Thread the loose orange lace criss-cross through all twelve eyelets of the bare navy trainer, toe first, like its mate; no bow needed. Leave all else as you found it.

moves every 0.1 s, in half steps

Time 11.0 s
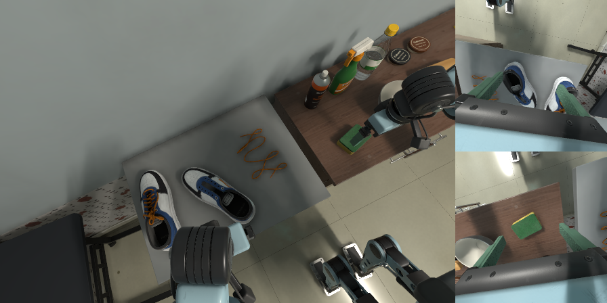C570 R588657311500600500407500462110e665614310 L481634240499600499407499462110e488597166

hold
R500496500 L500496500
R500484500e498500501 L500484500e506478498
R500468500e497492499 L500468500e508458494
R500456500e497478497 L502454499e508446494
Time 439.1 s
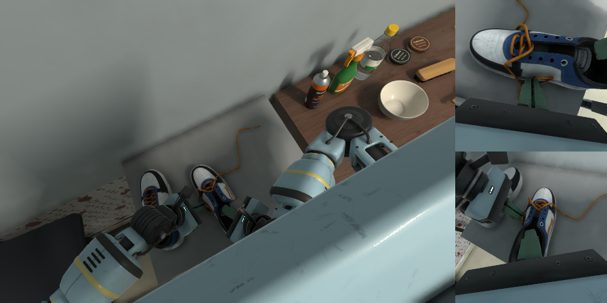C570 R480660262441572536552500585000e559629303 L459679266537589527559500419003e401602190

hold
hold
hold
hold
hold
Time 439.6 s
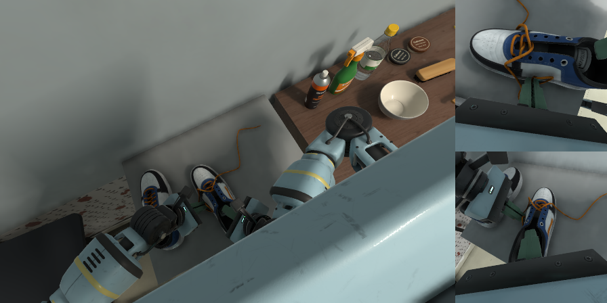C570 R480660262441572536552500585000e559629303 L459679266537589527559500419003e401602190

hold
L492492494
L487484486
L486478479500498500500
L490474477498494499500
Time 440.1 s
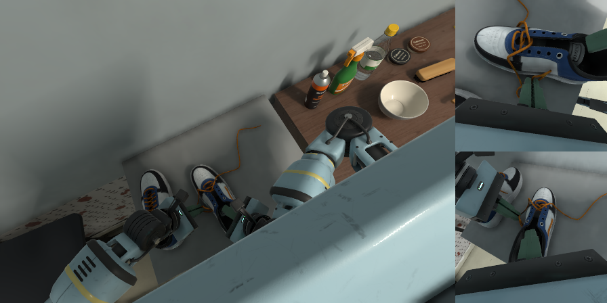C570 R480660262441572536552500586000e559629303 L456676263537589527560500420003e400600187

L491466473498488499500
L494462472500488500500
L497476480499492502500
L500492491
L501500498500500500500
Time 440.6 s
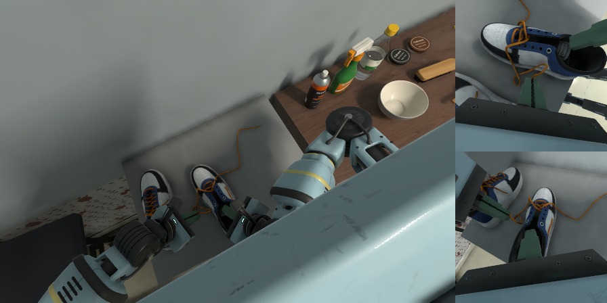C570 R480660262441572536552500586000e559629303 L455670258534589529565500424003e397596181

hold
hold
hold
hold
hold
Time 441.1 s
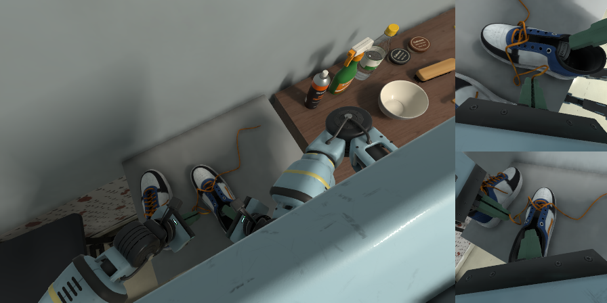C570 R480660262441572536552500585000e559629303 L455669258534589530565500424003e397596181

hold
hold
hold
hold
hold
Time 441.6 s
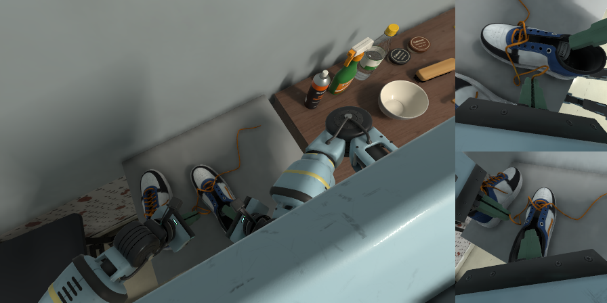C570 R480660262441572536552500585000e559629303 L455670258534589530565500424003e397596181

hold
hold
hold
L496498494498516504500
L494494486495530509500
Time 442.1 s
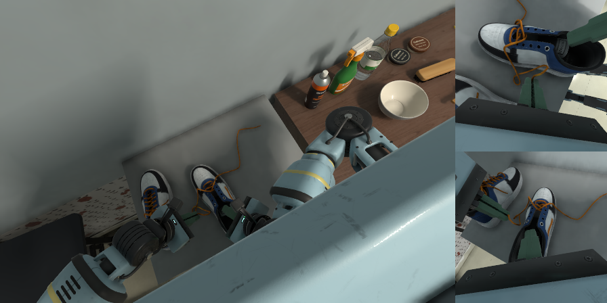C570 R480660262441572536552500585000e559629303 L455669257535590526559500419003e397596181

L491494482495536509500e504486509
L490494484497536510500e504488509
L490496484496536512500
L493498483495536511500
L494498486495536509500
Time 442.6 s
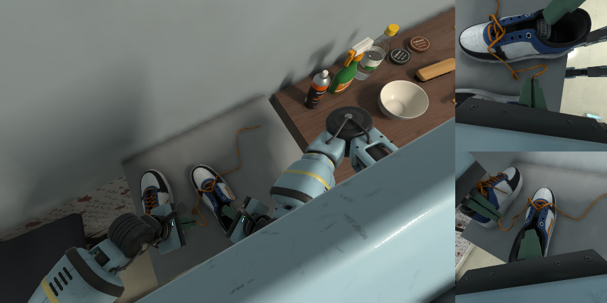C570 R480660262441572536552500585000e559629303 L453668253532594511529501404003e398593183

L494500486497536510500
L496502487499538511500
L496502487502538510500
L495504488502536510500
L497504489503536511500e505490512
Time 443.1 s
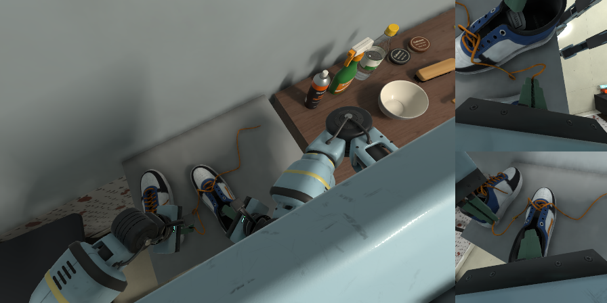C570 R480660262441572536552500585000e559629303 L451669249525597500495502400003e399593186

L496504491503536511500e505488512
L496506491502536510500e505494512
L497508489502536510500e504498509
L498508490503536508500e504496509
L498508490503536508500
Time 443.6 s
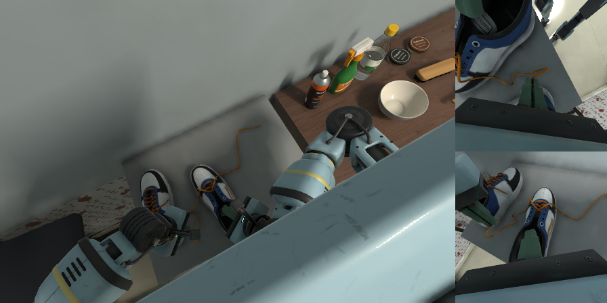C570 R480660262441572536552500585000e559629303 L451670247516599496462502408003e401591189

L498510490503536511500
L498510490503536511500
L499510488503536511500
L502514488504536509500
L506518488505536507500
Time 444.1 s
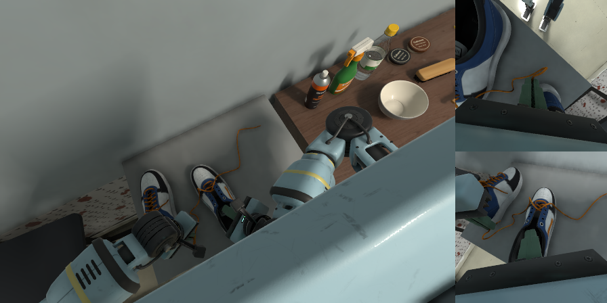C570 R480660262441572536552500585000e559629303 L451673244505600495433500426003e402591191

L512526486506538505500
L515532483508536506500e504506509
L517532480506532505500
L519530476504530505500
L523530469504522502500
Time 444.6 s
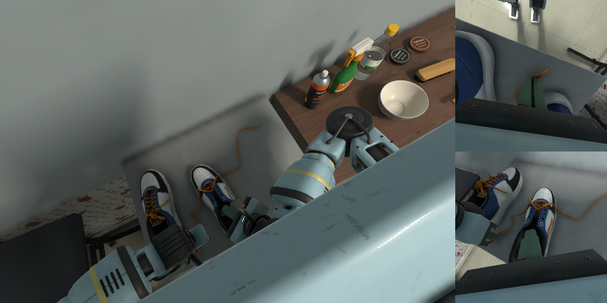C570 R480660262441572536552500585000e559629303 L455681238500600499413499450003e402593193

L525526465502514501500
L515516476
hold
L501500498
hold
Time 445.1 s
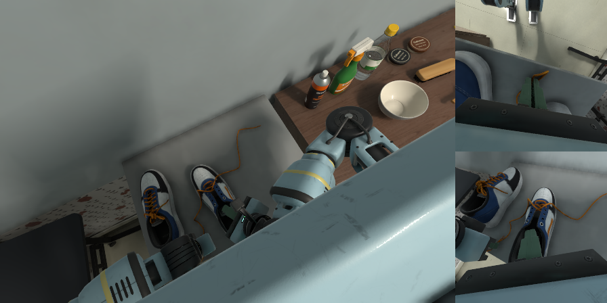C570 R480660262441572536552500585000e559629303 L458684234500600500411500454003e402596193

hold
hold
L509500505
L519500507
L522500509
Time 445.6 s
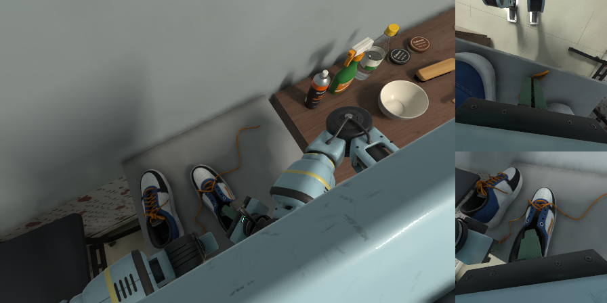C570 R480660262441572536552500585000e559629303 L460684235500600500412500453003e403596195

L520498508500500500511
L513498505
hold
hold
L499496497500498500500
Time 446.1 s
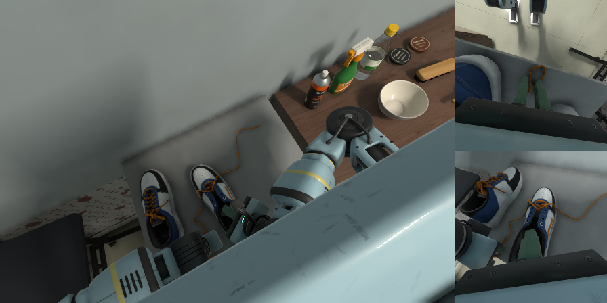C570 R480660262441572536552500585000e559629303 L462684236500600500412500453014e405596197

L496472491500486500500
L491450482500472500500
L487458482500464500500e484472469
L485480486498462499500e488484476
L483492489496462498500
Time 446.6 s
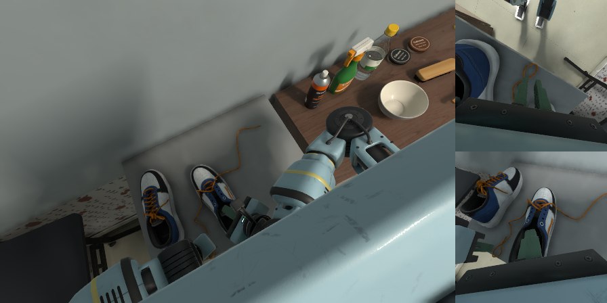C570 R480660262441572536552500586000e559629303 L460676233500600500426500433014e402592192

L482494491499462497500
L484494492499462497500
L485496490498462499500
L486496493498462499500
L488498494498462499526
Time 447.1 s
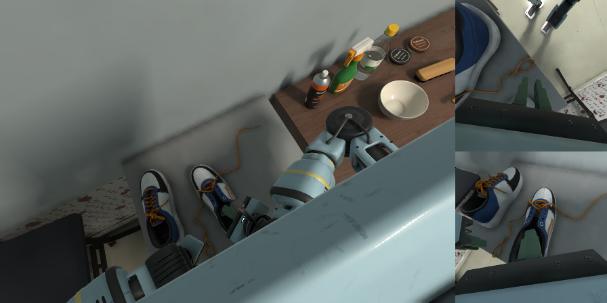C570 R480660262441572536552500586000e559629303 L456674230502600499457500410017e399592185

L491498495499462497500
L494500495499462497500e496498487
L496500495499462497500
L497500496499462497500
L497500496499460497500
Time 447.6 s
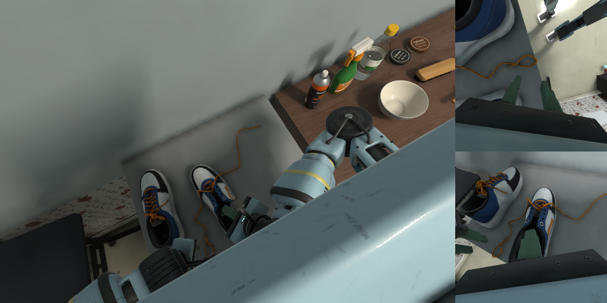C570 R480660262441572536552500586000e559629303 L454674229505600500492500400040e398593181

L497500496499460497500
L497500496500462496500
L497500496502462496500
L497500496501462498500
L499500497499462497500e497500492
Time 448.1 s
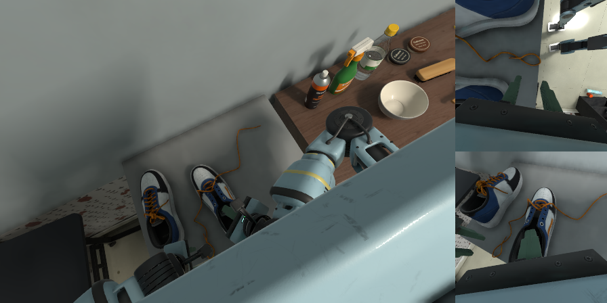C570 R480660262441572536552500586000e559629303 L454674228507600503524501403040e396595177

L499500497499462497500
L499500497500462496500
L501500498500462496500
L501500498502462496500
L501500498503462499500
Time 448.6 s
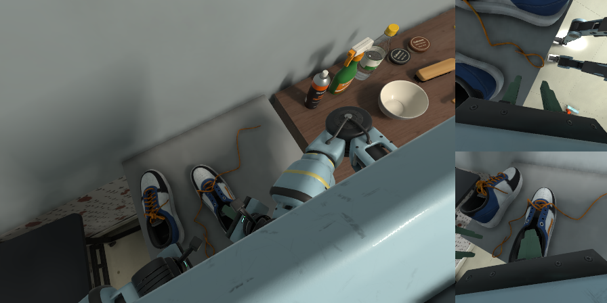C570 R480660262441572536552500586000e559629303 L454674227509599507560500420040e395596174

L503500499504462497500
L504502500504462497500e500504496
L506502501504462497500
L506504501504462497500
L506504501504462497500
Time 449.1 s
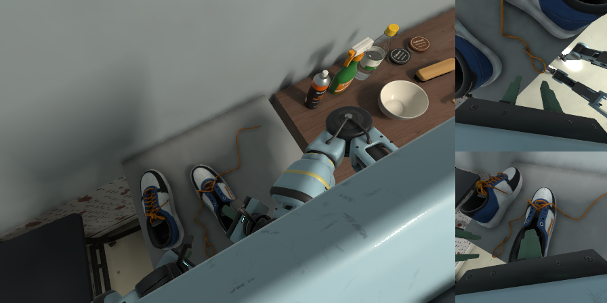C570 R480660262441572536552500586000e559629303 L455675227507599513584501446040e395598172

L508504502504462497500
L511504501504462497500
L511506501504462497500
L510506503504462497500e503510511
L512506502504462497500
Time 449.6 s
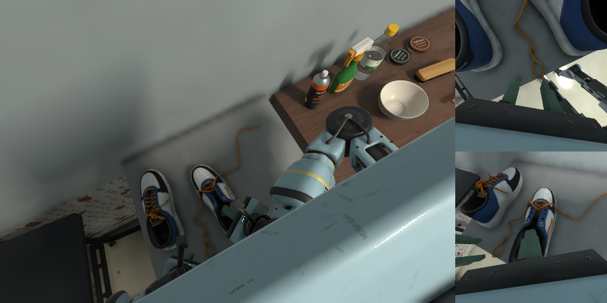C570 R480660262441572536552500585000e559629303 L458676228504598518597500475040e395602173

L512504502504464497500
L508504502503476499500
hold
hold
hold
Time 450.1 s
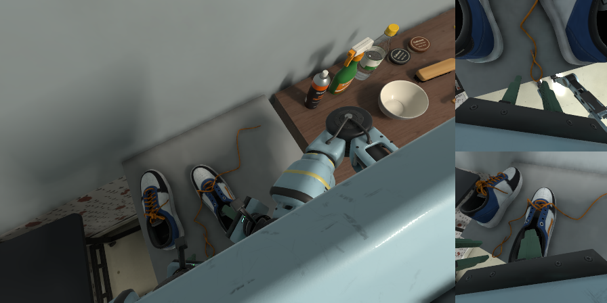C570 R480660262441572536552500585000e559629303 L459677228502598521600500493040e396605175

L502500505504488500474
L506500510508474502500
L508502511510468503500
L507506513512468502500
L507508513512470502500e510522523
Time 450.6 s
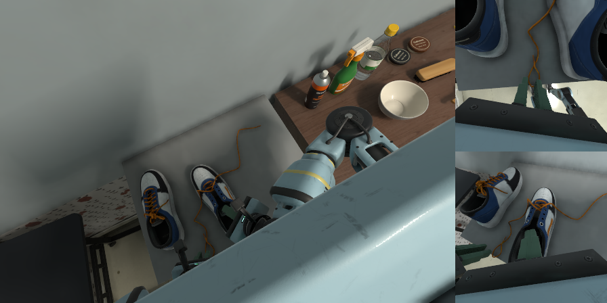C570 R480660262441572536552500585000e559629303 L461678231494596529599501517014e397609179

L507508513512470504500e512520529
L507508513510468503500
L507508513512468502500
L507512513512468502500
L504512513512470504500
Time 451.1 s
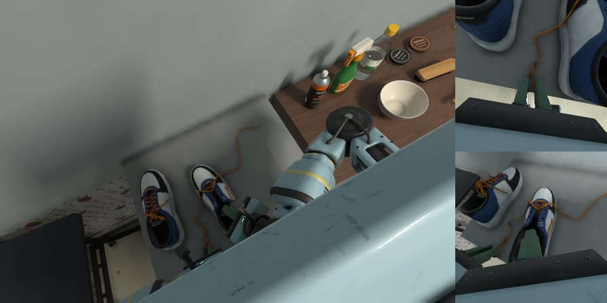C570 R480660262441572536552500585000e559629303 L463680234482592536590500544014e401616186

L504516513511470505500
L504518513512472506500
L503512508509482505500e517520524
L501504503e507502513
hold
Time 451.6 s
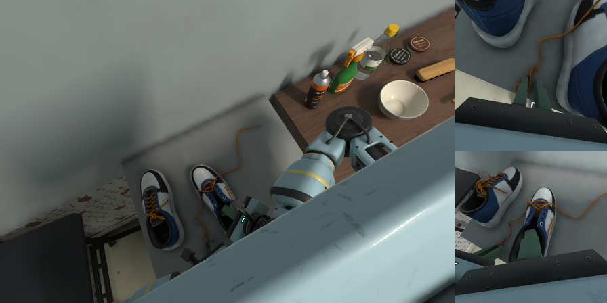C570 R480660262441572536552500586000e559629303 L463683237473588539581499558014e406623192

hold
hold
hold
L501502498
L502506496
L502510496
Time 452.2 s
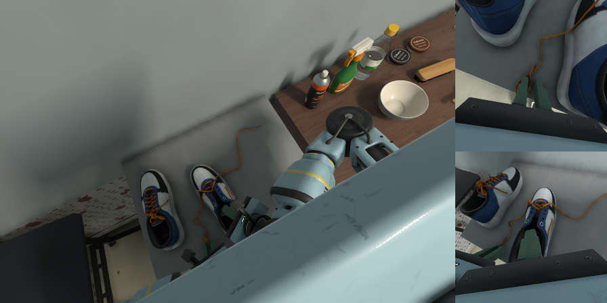C570 R480660262441572536552500585000e559629303 L464684236473588539581499558014e406623192

L503510499
L503510499
L500510500
L500508500
L500508500
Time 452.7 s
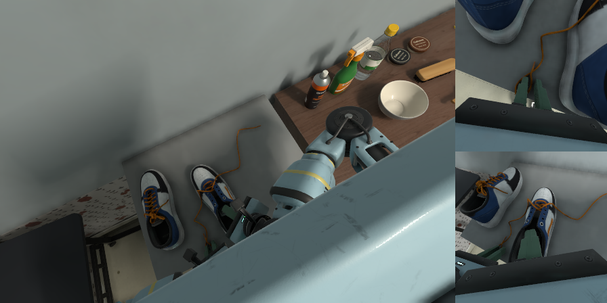C570 R480660262441572536552500585000e559629303 L464686236473588539581499558014e406625191

L500508500
L500510500
L500500500
hold
hold
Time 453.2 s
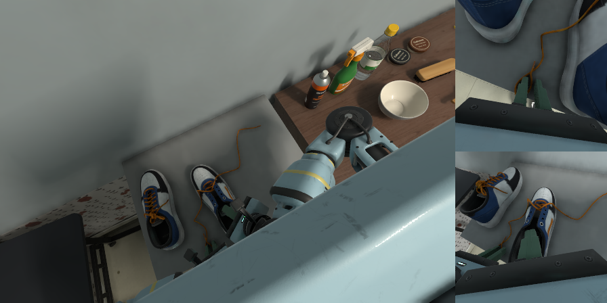C570 R480660262441572536552500585000e559629303 L464687236473588539581499558014e407625191

hold
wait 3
L500500500497500501492
hold
L499498502500500500500
hold
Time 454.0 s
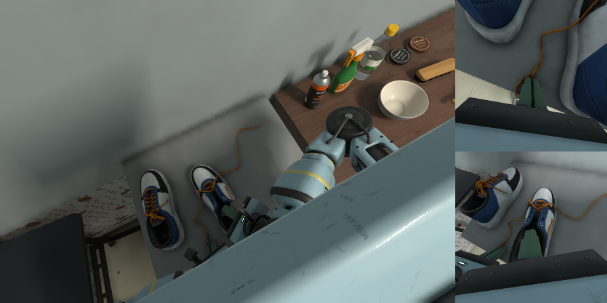C570 R480660262441572536552500585000e559629303 L464686236473588538581500558003e407625192

L500500500
hold
hold
hold
L490480506491512495500
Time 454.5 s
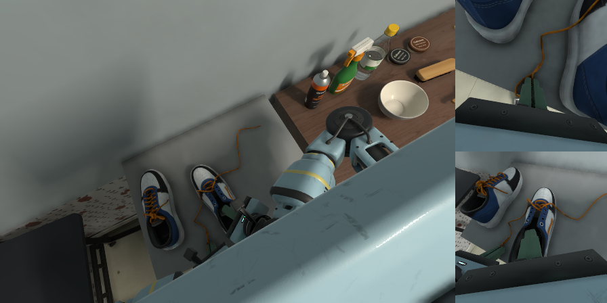C570 R480660262441572536552500585000e559629303 L464686236473588538581500558003e407625191

L480458512482524491500
L478452516479530489500
L483458516480530490500
L485460517490534493500e481446477
L485460520499536497500
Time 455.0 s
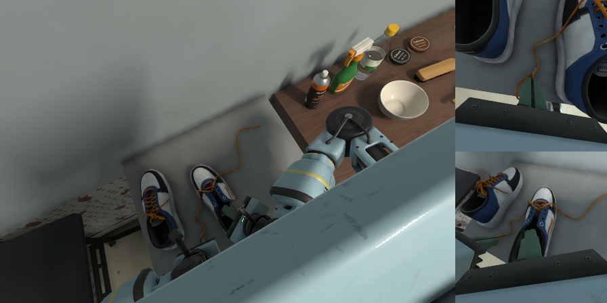C570 R480660262441572536552500585000e559629303 L459676240489595529594501535003e400610185

L486462518502538501500
L486464518502538501500
L488468519503538499500
L489472521503538499500
L489474521503538499500e495474484
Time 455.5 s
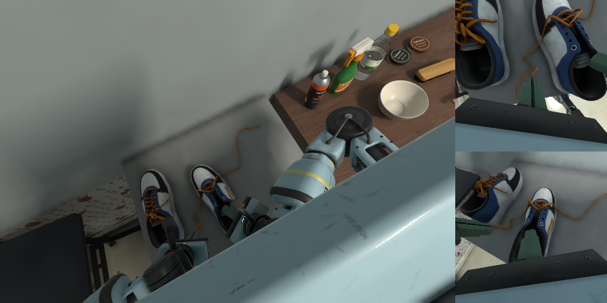C570 R480660262441572536552500586000e559629303 L456666245500595533600500501003e397602179

L489480521503538499500e497476487
L493484523503538499500
L494490524502536496500
L493494526502536492500
L495496527502536488500
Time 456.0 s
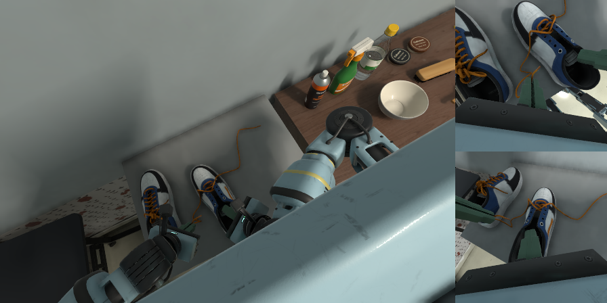C570 R480660262441572536552500585000e559629303 L454663251514594532594497467003e396599176

L496494529500536487500
L498494530500536487500
L499496533500536487500
L499496533500536487500
L499496533500536487500
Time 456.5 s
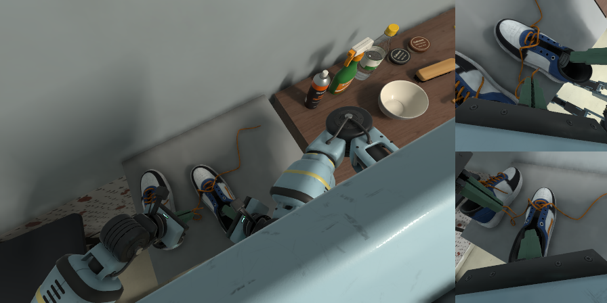C570 R480660262441572536552500585000e559629303 L453662260535591523577486438003e397602180

L498496535500536487500
L500498536500536487500
L499496538500536487500
L500498538500536487500
L501498537502532488500
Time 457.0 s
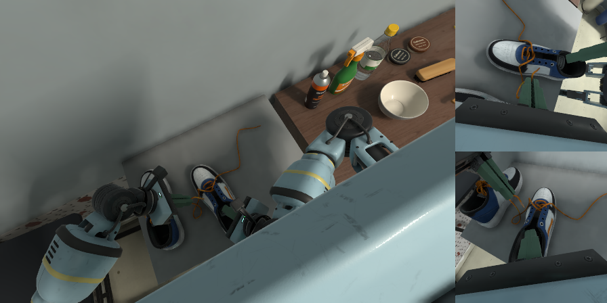C570 R480660262441572536552500585000e559629303 L452661268550586509553478418003e402607191

L502500523502520492500
L500500509501508498500
hold
hold
hold
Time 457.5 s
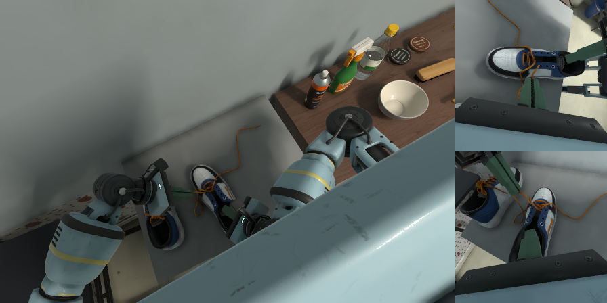C570 R480660262441572536552500586000e559629303 L453661272555584503541476412003e405609196

hold
L497500501
hold
hold
hold
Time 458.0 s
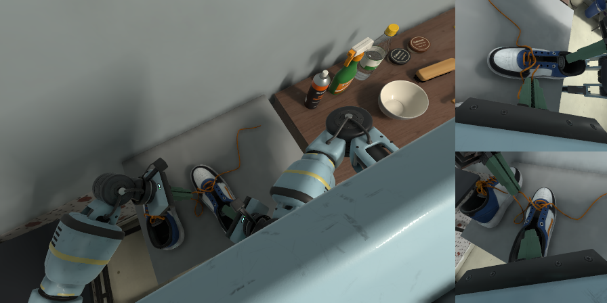C570 R480660262441572536552500585000e559629303 L452661272555584503542476412003e405609196

hold
R504516502 L499504502494500512500e507480517
R506530501 L500510504488502523500
R508534497 L504512506486504527500
R507526495 L504516505488502523500
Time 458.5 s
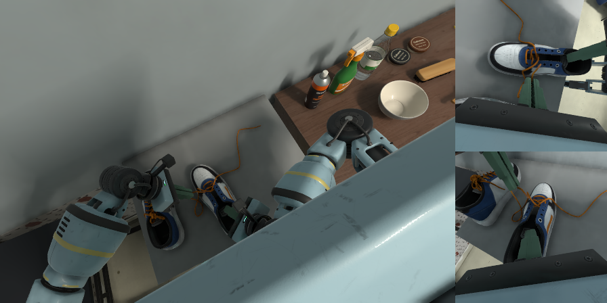C570 R481664262441572536552500585000e561631303 L452662273546589498543476413003e407604201

R504514493 L501510503494500512500
L500504500497500505500
hold
L500498500
hold
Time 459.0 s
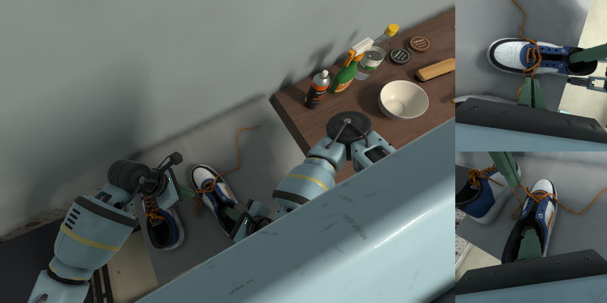C570 R481667261441572536552500585000e561633302 L452663274537592494545476414003e409603204

hold
hold
hold
L500504500
L499508497
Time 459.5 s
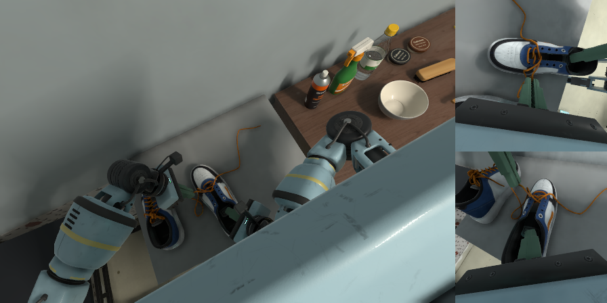C570 R481666261441572536552500585000e561633302 L452664274538592494545476414003e409603204

hold
hold
L503504499
L505508498
L505508498
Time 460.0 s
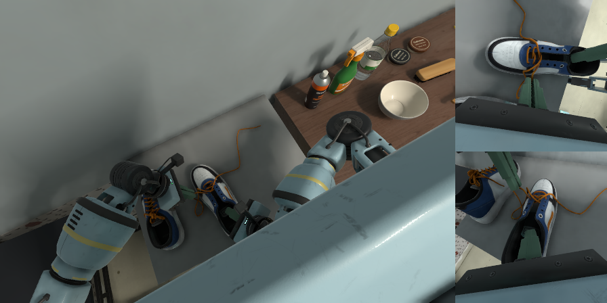C570 R481666261441572536552500585000e561633302 L453665273538592494545476414003e409604204

L507504499
L505502498
L503502499
hold
hold
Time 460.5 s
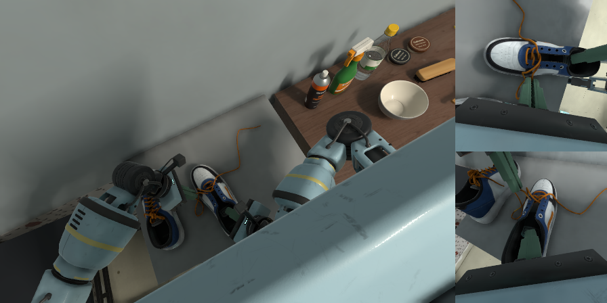C570 R481666261441572536552500585000e561633302 L454666273538592494545476414003e409604204

hold
L504502500
L511504501501502498500
L513506500501504498500
L512504499503504499500
